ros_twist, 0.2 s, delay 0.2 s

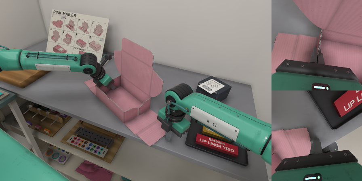R 549 -131 862, 0 0 -100, -33 -95 0, 0. L 684 242 870, 52 -18 -84, -33 -95 0, 2. Base. Camera 99 -220 1423, 69 38 -61, 51 -86 4

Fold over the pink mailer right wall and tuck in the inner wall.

right_twist: {linear: {x: 0.002, y: 0.013, z: 0.003}, angular: {x: 0.00, y: 0.00, z: 0.00}}
right_gripper: {position: 0.000}
left_twist: {linear: {x: 0.000, y: 0.000, z: 0.000}, angular: {x: 0.00, y: 0.00, z: 0.00}}
left_gripper: {position: 0.000}
cmd_vel: {linear: {x: 0.000, y: 0.000}, angular: {z: 0.00}}
